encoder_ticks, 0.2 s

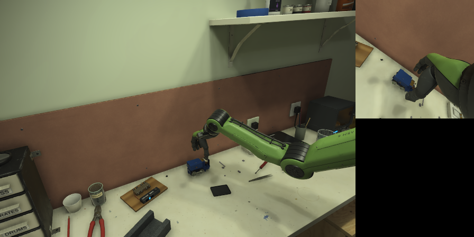R joints 37 23 73 -78 27, 646 -399 128, 0 -4 -100, 81 -58 2, 69, tips 15 5 124, 21 89 125, 4 89 125, -12 89 122. Torso joints 734. Camera 346 354 652, 43 -81 -40, -89 -45 -6
2466,2305,2882,1163,2351,69,15,5,124,21,89,125,4,89,125,-12,89,122,734

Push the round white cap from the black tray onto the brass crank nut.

2464,2305,2892,1156,2352,69,15,5,124,21,89,125,4,89,125,-12,89,122,734
